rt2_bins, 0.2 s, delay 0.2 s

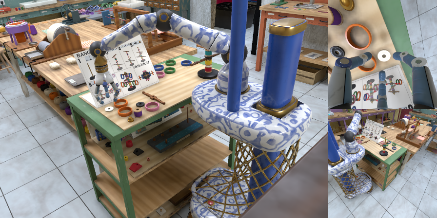R 482 430 932, -2 0 -100, 83 56 -1, 56, tips 0 -36 147, 31 18 146, -31 18 147. Base. Camera -629 960 1560, 67 -53 -51, -65 -76 -7

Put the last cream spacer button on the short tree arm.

0 128 128 128 128 128 128 155 128 128 128 128 128 128 128 128 128 128 128 128
